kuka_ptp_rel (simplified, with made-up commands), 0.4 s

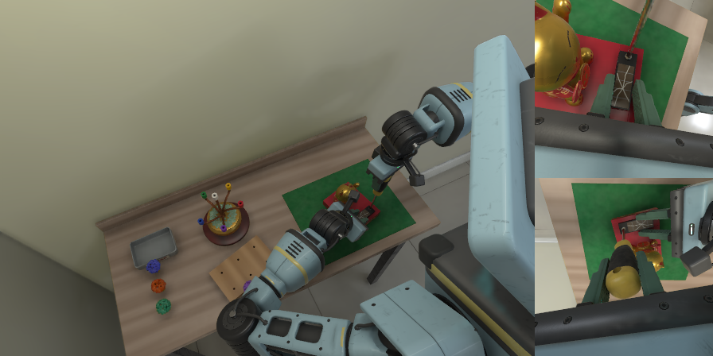R joints 125 9 -92 99 -83 87 75, 427 35 979, 2 1 -100, -26 97 0, 33. L joints 72 52 -72 123 -115 44 -11, 414 80 826, 20 -69 -70, -97 -26 -2, 25. Torso joints 411. Base. Camera 86 445 1769, 51 -15 -84, -38 -92 -7

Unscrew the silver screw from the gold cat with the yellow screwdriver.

R: PTP_REL {A1 -2.12, A2 0.18, A3 2.29, A4 -0.01, A5 -1.39, A6 1.56, A7 -47.56}
R: GRIP(15.0)
L: GRIP(19.5)
